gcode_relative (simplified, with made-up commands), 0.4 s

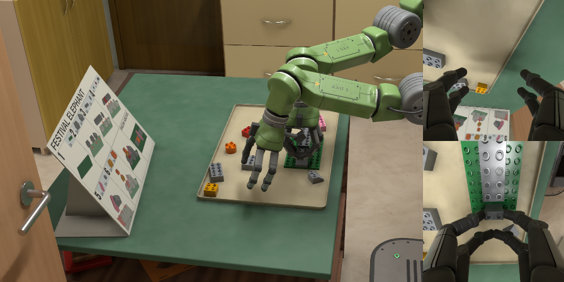R 433 136 810, 0 6 -100, -100 -1 0, 24, tips 18 -19 146, 18 21 146, -18 5 140, -18 -5 141. L 532 282 841, 33 11 -94, -32 95 0, 91, tips 18 53 147, 18 -53 147, -18 -53 147, -18 53 147. Base. Camera 264 1584 1762, 23 -82 -53, -97 -23 -7

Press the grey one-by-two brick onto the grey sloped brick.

T1 G91 G1 X-0.2 Y-0.7 Z-7.6 A0.0 B0.0 C0.0 S9.7
T2 G91 G1 X-0.3 Y-0.7 Z-0.1 A0.0 B0.0 C0.0 S91.2
